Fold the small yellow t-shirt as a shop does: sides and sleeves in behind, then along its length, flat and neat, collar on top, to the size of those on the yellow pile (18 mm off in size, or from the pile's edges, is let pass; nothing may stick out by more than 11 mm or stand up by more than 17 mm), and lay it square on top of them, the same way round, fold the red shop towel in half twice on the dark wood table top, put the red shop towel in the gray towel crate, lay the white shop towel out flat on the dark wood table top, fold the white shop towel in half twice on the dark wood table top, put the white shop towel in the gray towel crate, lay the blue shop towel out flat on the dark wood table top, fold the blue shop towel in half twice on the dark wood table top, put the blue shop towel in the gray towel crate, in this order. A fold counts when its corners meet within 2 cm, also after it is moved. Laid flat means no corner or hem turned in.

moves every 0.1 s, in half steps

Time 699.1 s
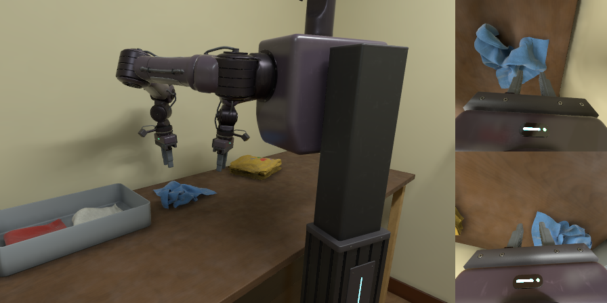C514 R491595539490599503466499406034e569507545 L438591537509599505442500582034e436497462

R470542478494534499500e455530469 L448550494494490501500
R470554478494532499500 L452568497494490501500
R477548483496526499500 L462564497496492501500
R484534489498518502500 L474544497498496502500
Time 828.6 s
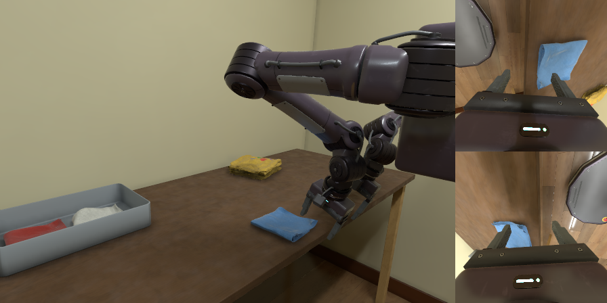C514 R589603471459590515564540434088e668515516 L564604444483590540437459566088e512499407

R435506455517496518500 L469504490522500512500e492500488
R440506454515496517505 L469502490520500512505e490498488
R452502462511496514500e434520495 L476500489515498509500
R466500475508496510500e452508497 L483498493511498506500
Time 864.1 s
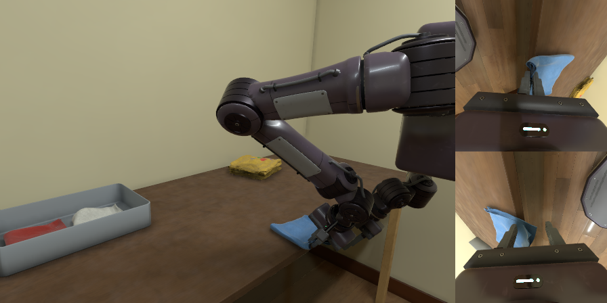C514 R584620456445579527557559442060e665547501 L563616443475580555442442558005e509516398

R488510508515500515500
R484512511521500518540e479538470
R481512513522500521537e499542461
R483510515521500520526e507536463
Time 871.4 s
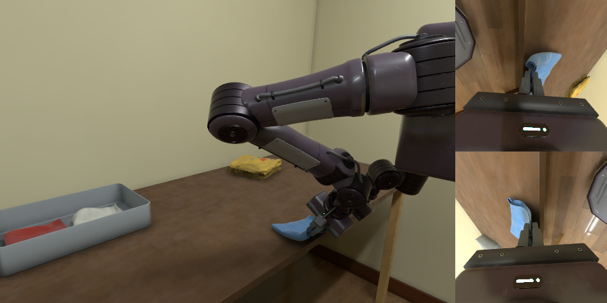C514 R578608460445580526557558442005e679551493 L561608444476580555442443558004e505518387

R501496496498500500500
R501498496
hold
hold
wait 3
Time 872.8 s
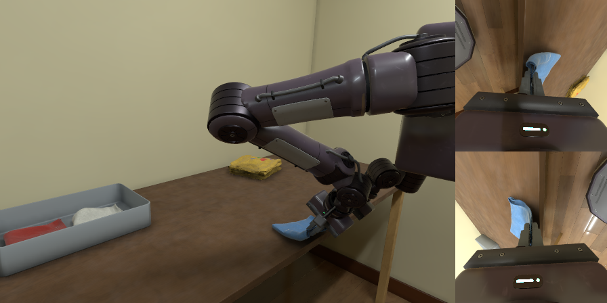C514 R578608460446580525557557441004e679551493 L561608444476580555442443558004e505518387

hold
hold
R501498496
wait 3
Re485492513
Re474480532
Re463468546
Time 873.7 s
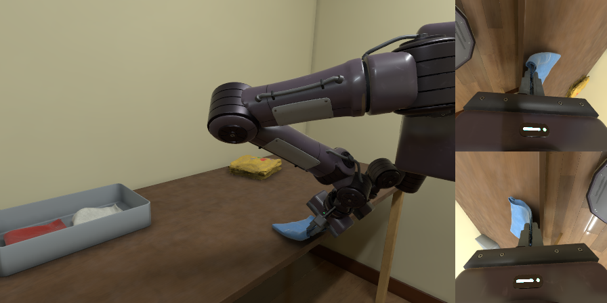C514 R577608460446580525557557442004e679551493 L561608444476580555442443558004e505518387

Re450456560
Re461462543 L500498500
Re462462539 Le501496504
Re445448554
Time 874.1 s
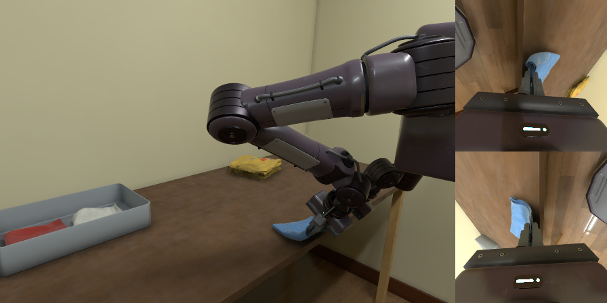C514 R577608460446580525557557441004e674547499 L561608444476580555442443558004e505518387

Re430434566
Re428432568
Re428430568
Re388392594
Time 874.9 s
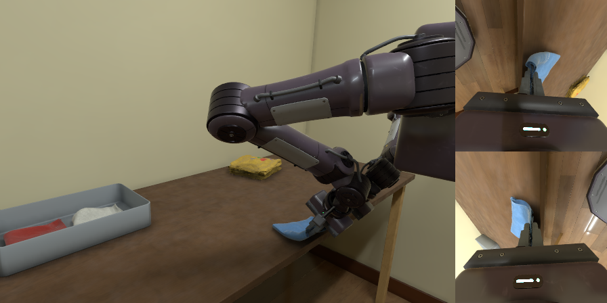C514 R577608460446580525557557441004e654528513 L561608444476580555442443558004e505518387

Re474478507
Re475478505
Re473480503
Re471480503
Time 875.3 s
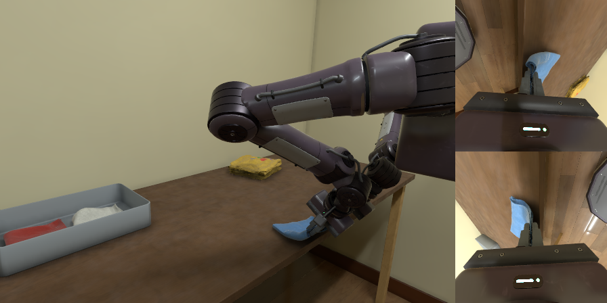C514 R577608459446580525557557442004e647522515 L561608444476580555442443558004e505517388

Re473482501
R496492499498500498500e506504499 L497492504498500500500
R493486507497500495500 L492486509496502497500
R487478516495500495500e567542493 L485478515495500495500
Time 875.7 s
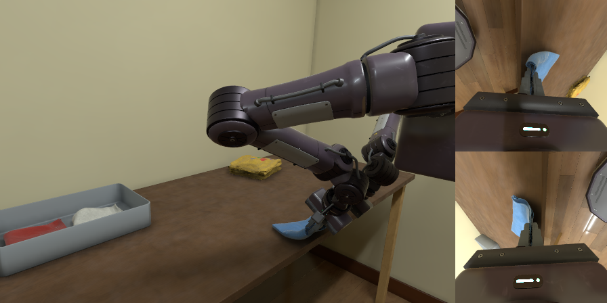C514 R576606460447581524558556441004e648523515 L560606445477581554442444559004e504519384

R482472521493500493500e553546488 L481470523493500493500
R479468524491500492500e528538483 L475468522491500492500
R479468526494500491500e500526492 L475466522493500493500
R477466526494500491500e480506498 L475464522493500493500e495488495
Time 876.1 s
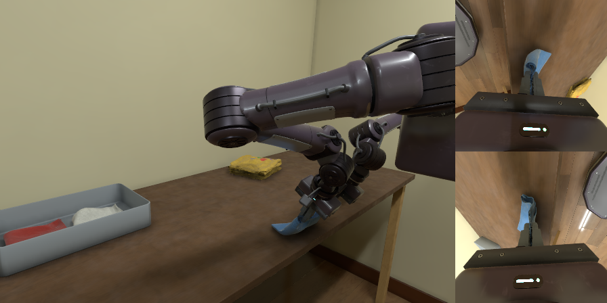C514 R572600465451585519561549438004e655530512 L555600450482585549439451562004e503518379

R477464524494500491500e468484508 L477462522491500494500
R479462522493500493500e470472508 L480464519491500494500
R480462519493500493500e472472509 L482462521493500493500
R482462519493500493500e474464509 L482462521493500493500
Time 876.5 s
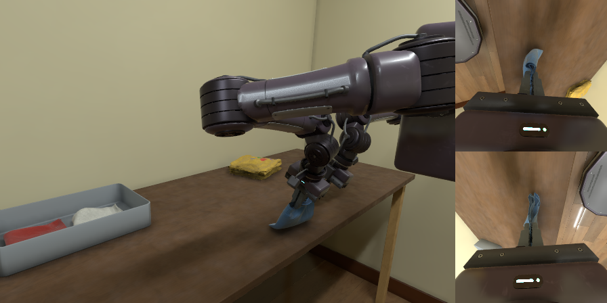C514 R567592471456589515564542435004e649526514 L550592455486589544436458565004e502513380

R482462519493500493500e475452512 L480462519493500493500
R480460519493500493500e477448512 L482460519493500495500
R480460517493500493500e481448513 L482460519493500495500
R482460517493500493500e484444511 L482460519495500495500
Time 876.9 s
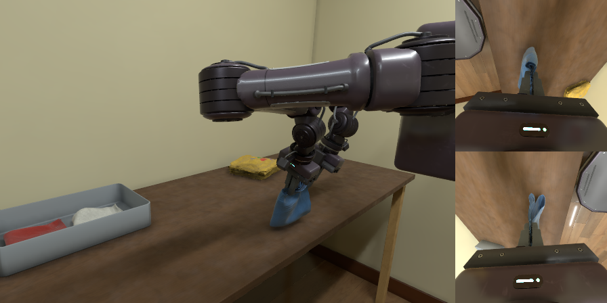C514 R562583475461592510566535433004e644515517 L546583459491592539435465567004e501507381

R482458517493500495500e487448506 L482460517495500493500
R482458517495500495500e489450504 L482458517493500493500e497468506
R482460517495500493500e485450503 L482458517493500495500e500456512
R482458517495500495500e488450500 L484458517495500495500e502460511
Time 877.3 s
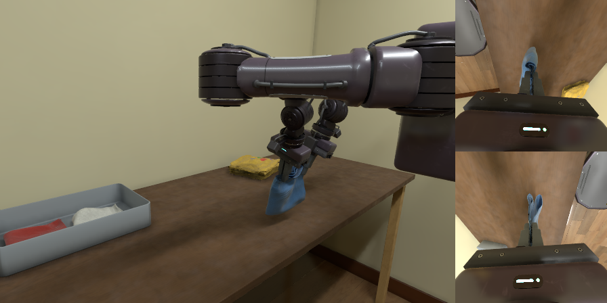C514 R558575479465594506567529432004e641503518 L542575464495594535433471568004e501500382

R482458517496500497500e492452498 L482460517e503470507
R482458517496500497500e493452497 L482458517496500497500e503468507
R482458517e493452495 L482458517e504462509
R482456517498500498500e493452493 L482456517498500498500e505460507
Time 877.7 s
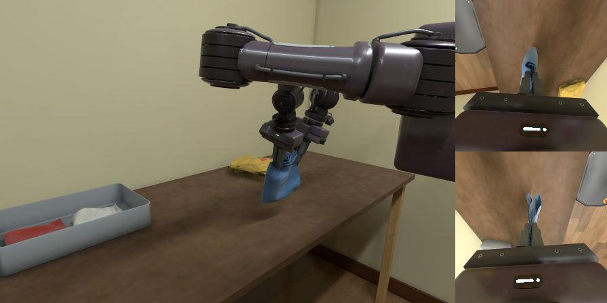C514 R554566483467594504567526431004e640492517 L537566468497594533432474569004e502492383

R485458515498498498500e493454493 L485458515498500498500e507464505
R488464512e493462493 L488464512e509468506
R490472508498500500500e495474493 L490474508e507474505
R497486506e494488497 L497486506e505486505
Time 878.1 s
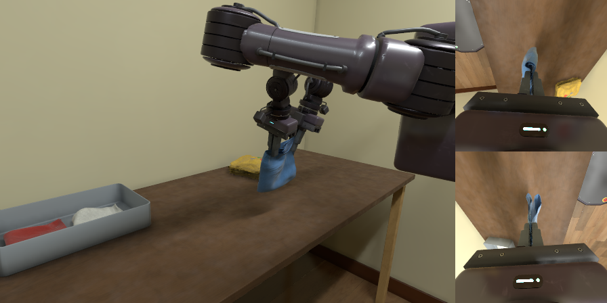C514 R551558486468595502568524431004e639484515 L534558471498595532432475569004e503485383

R500494502
hold
hold
L501498496
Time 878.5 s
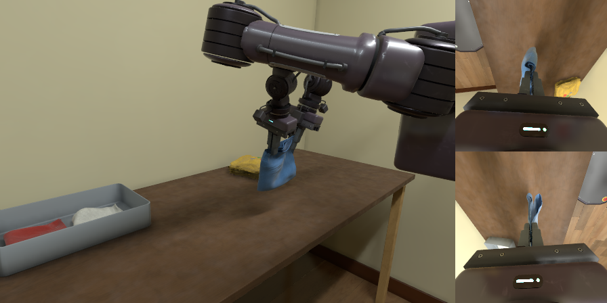C514 R551558487468595502568524431004e639483515 L534558471498595532432475569004e503484384

hold
L502498498498500500500
hold
hold
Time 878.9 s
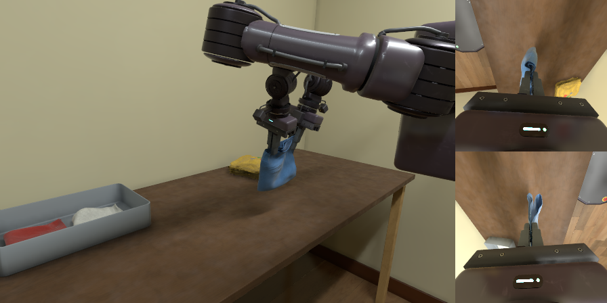C514 R551558487468595502568524431004e639484515 L534558471498595531432476569004e503484384

hold
hold
B501501500
B505506500
B510512501
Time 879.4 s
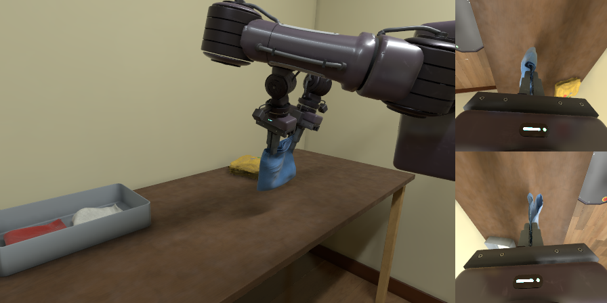C514 R549557487468595502568525431004e638484515 L533557471498595531432476569004e502484384

L494500497500500498500 B516519501
B521526501
R495500495500500498500 B526533501
L499500496 B531538502
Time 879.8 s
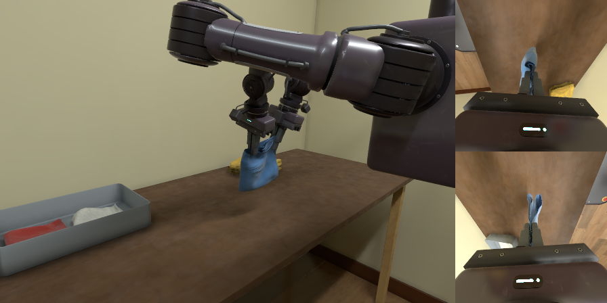C514 R533558485468595502568524431004e623484514 L516558469499595531432476569004e488485381

B535542502
B538545502
B540549502
B542551502
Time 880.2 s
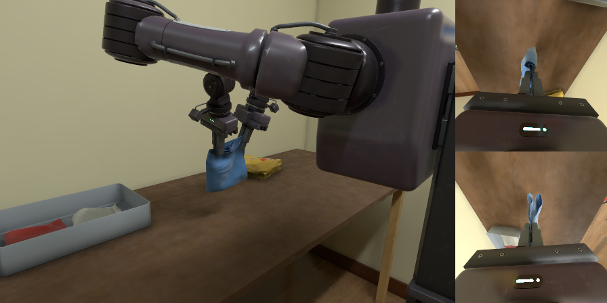C514 R506558482468595502569524432004e597483511 L489558466498595531431476569004e463484378

B543553502
B544554503
B543553503
B543552503
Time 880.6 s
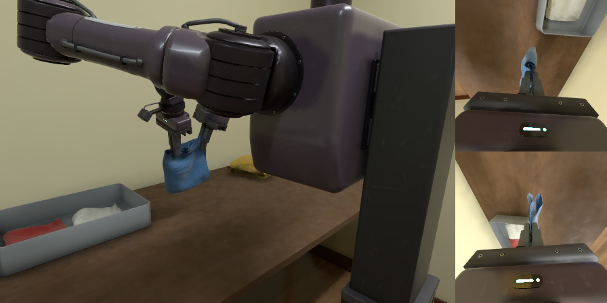C514 R474558477469595502569524432004e566483508 L458558462498595532431476568004e433484374

B541550502
B538547502
B535543502
B532538502
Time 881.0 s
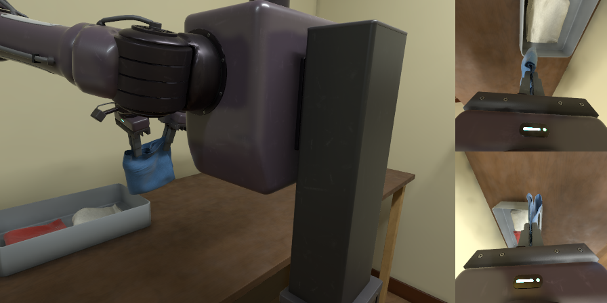C514 R448558474469595502570524433004e538483505 L432558458498595532430476568004e406484370

B528533501
B523528501
B518522501
B512515501
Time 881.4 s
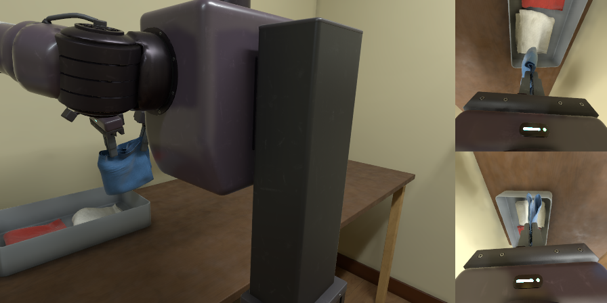C514 R432558472469595502570524433004e522483503 L416558456498595532430476567004e390484368

B506508500
hold
hold
hold
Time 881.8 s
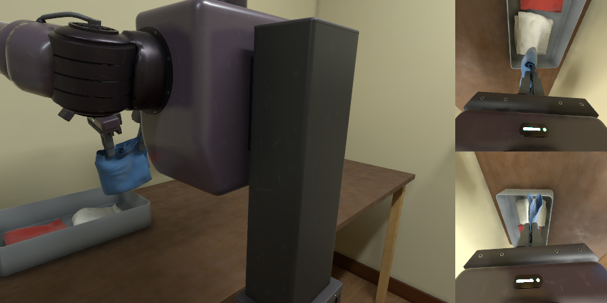C514 R432557472468595502570524433004e519483503 L416557456498595532430476567004e387484367

hold
hold
hold
hold
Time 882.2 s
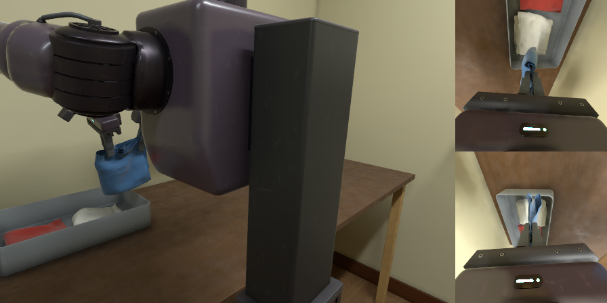C514 R431558472469595501570524433004e519483503 L415558456498595531430476567004e387484367

hold
hold
hold
hold
hold
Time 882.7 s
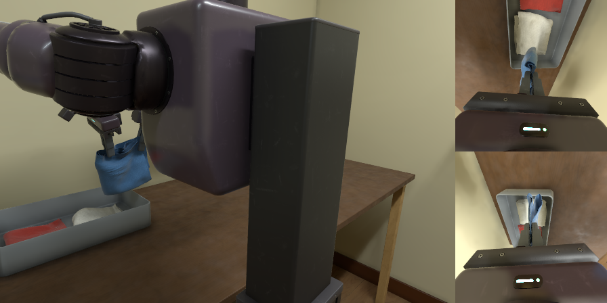C514 R432558472469595501570524433004e519483503 L416558456498595531430476567004e387484367

R487500502 L487500502
R473500505 L473500505
R458500508500498500500 L458500508500498500500
R447500512 L447500510
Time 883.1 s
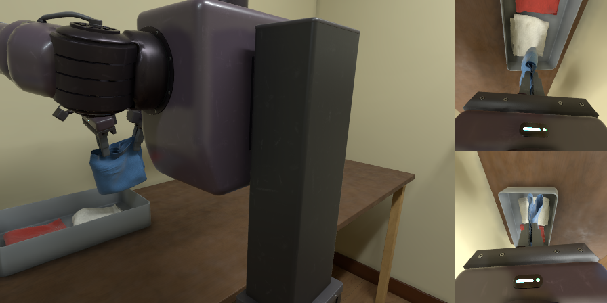C514 R426558473469595501570524433004e515484502 L410558457498595531430476567004e387485366

R442502513 L443502511
R446502514 L447502510500498500500
R451502513500498500500 L451502511
R455504514 L455504512
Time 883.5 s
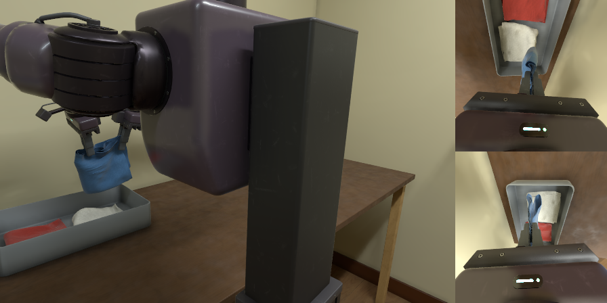C514 R414559477469595501571524434004e505484498 L398559460497595531429476566004e386486366

R459506514 L459506512500498500500
R460506515 L463506511
R465506514500498502500 L465506512500498502500
R467506512e469500482 L469506512500498502500e505500517
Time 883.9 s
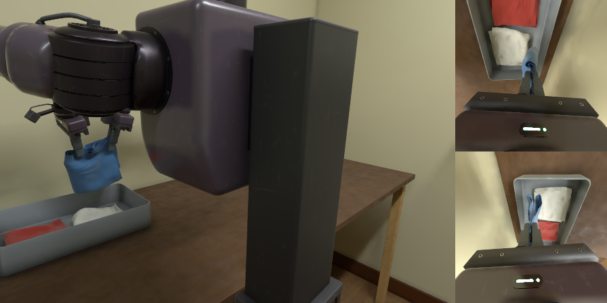C514 R404560480469595500572524434004e498485495 L389560463497595531428476566004e387487368

R471508515500498500500 L473508513e506498522
R475510515 L475510513500498500500
R477518516500498500500 L477518514500496500500
R477526516500496500500 L479524514
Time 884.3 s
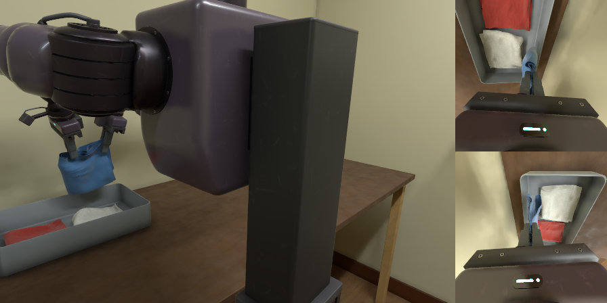C514 R398563483469595500573524435004e493486491 L382563466496595531427476564004e388487371

R479530514 L481528513500496500500
R484530511500498500500 L486532510
R491530506502496500500 L491530504
R497528504 L496528501502498500500
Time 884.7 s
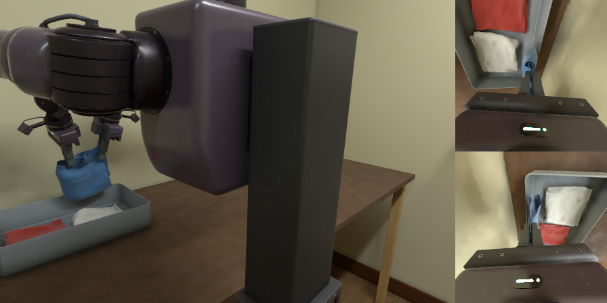C514 R393570486469595499574524437004e489490489 L378570469496595531426476563004e388491374

R502526500 L502524500
R504524499 L504524499
R505524497 L502524498
R504522499 L502522498
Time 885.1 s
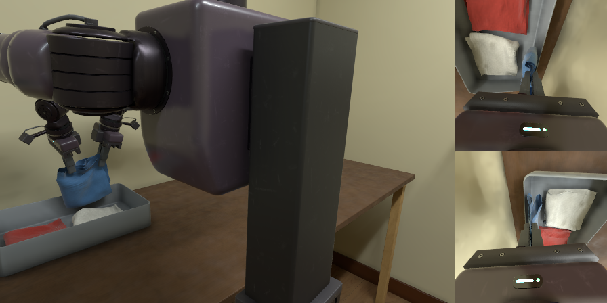C514 R393576486469595500574524438004e488493489 L378576469495595532426476563004e388494374

R504516499 L503518496
R504512499 L505512497
L504504499
R502500498 L502500498
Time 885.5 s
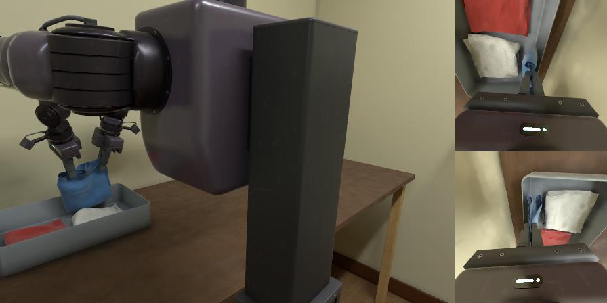C514 R393579486469595500574524438004e488495489 L379579469495595532426476563004e388496374

hold
hold
R504498499
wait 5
R504498501 L504496499
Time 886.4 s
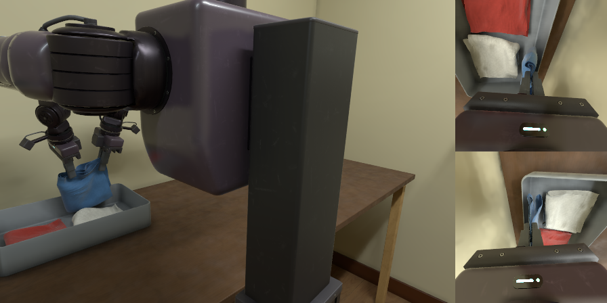C514 R393579486469595500574524438004e488495489 L378579469495595532426476563004e388496374

R506498501
hold
hold
hold
hold
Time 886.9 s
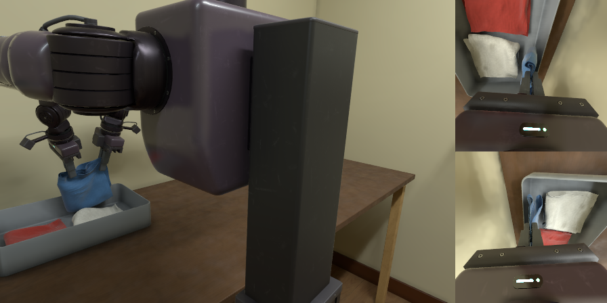C514 R393579487469595500574524438004e488495489 L379579469495595532426476563004e388496374

R507498493 L507498493
R512498488 L512498488
R518498483 L518498483
R522500480 L522500480
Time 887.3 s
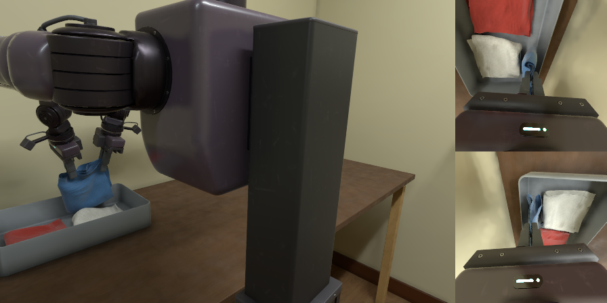C514 R395579484469595500574524438004e490495490 L380579467495595532426475562004e387496372

R522502482 L522502480498500500500
R520504483498500500500 L520504483
R519508487 L519508487e499500496
R516514489 L516514489e500502500
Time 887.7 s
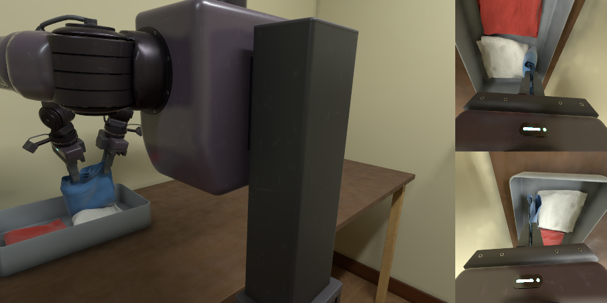C514 R399581481469595499574524437004e492496493 L384581463495595531426476563004e386496369

R516518489e504506503 L516518491
R516522491e500504500 L516522489
R516524491e502512502 L516524489
R516524489 L516524489
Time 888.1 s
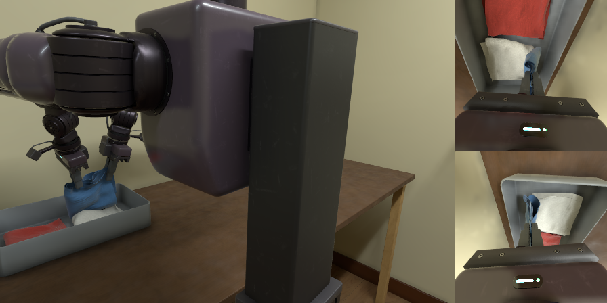C514 R402586479469595499574524437004e494497494 L387585461495595531426476563004e386498368

R517522487498500498500 L516522489498500498500
R519522487 L517522487
R519520485498500498500 L519520485498500498500
R521520486496500497500 L520520483498500498500
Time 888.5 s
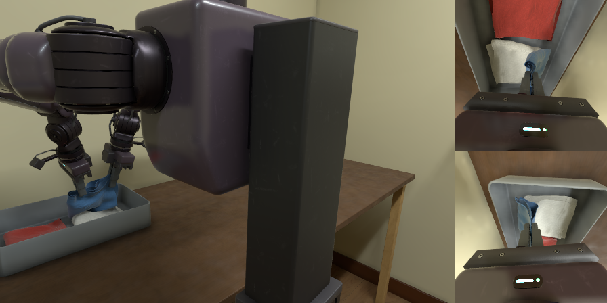C514 R405591476470595498574523437004e495500494 L391591459497595530426478563004e385500367

R521518488 L519520485496500497500
R519520485498498498500 L519520485
R519522485497498495500 L519520487496498497500
R519520485 L517520487
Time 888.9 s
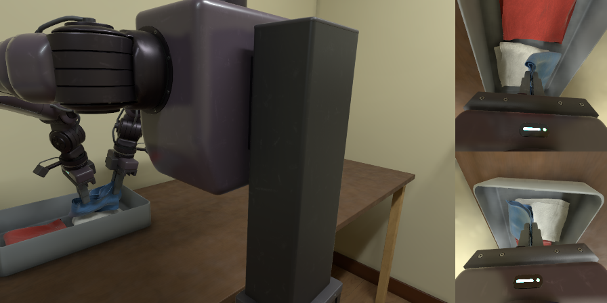C514 R409595473472596496575520437004e496502495 L394595456498596528425480563004e385502367

R517520487498500498500 L517520487499500496500
R519520487498500498500 L519520485
R519520487496500497500 L519520487496500497500
R518520489496500497500 L516520489496500497500
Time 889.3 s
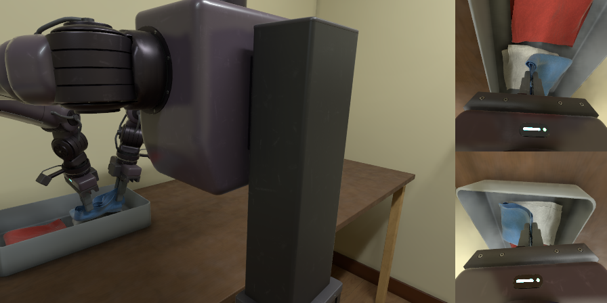C514 R412600471474596495576517437004e497505495 L398600453500596527424483563004e385505366

R518520491497500495500 L516520489496500497500
R516520489 L516520489498500498500
R514520489498500498500 L516518491499500496500
R514516490498500498500e496506497 L514518489
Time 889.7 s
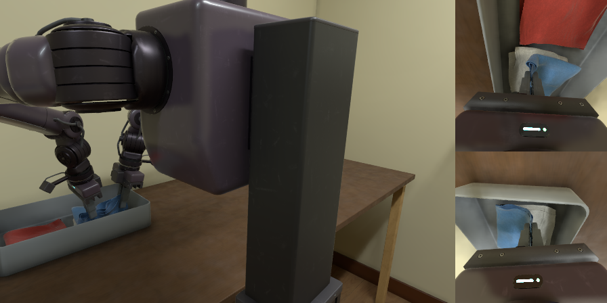C514 R415605469476597493576515437004e497508495 L401605451503597525424485564004e386507366

R514514492496500497500e494504497 L512516490496500497500
R512512492 L510512492
R509510494498500498500 L507508493
R507506495 L507506493
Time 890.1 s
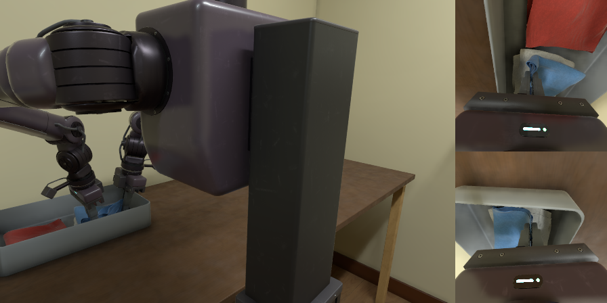C514 R417608467477597492576512436004e497508495 L403608449504597524424487564004e386509366

L505502497
R502500498 L502500498
R502500498 L502500500498500498500
hold
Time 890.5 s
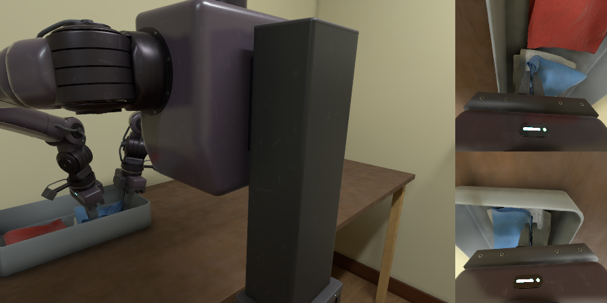C514 R418609467478597492576512436004e497509495 L403608449504597523424488564004e386510366

L502498498500500500500
hold
hold
hold
